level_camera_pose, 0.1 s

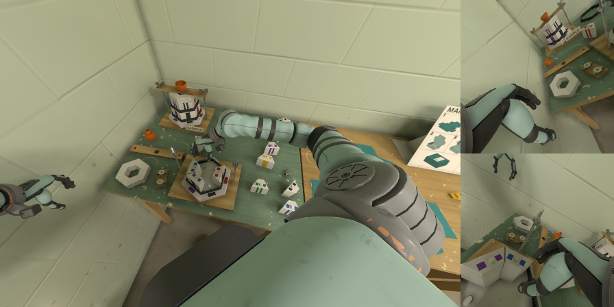R -96 507 361, -11 96 -26, -92 0 40, 48, tips 13 8 105, 18 69 106, 3 69 105. L -465 452 171, 0 100 0, 22 0 -98, 50, tips 13 -8 105, 17 -71 106, 4 -71 105. Base. Head -33 50. Camera 643, 3 80 60, 100 -4 0
R476627340489596474408500540048t500500500i500500500m500500500 L384613293500600500522500402050t500500500i500500500m500500500 B500500500 E500500

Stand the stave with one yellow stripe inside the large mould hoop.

R489625349485597482423500564055t499496500i499504500m500504500 L384613293500600500522500402051t500501500
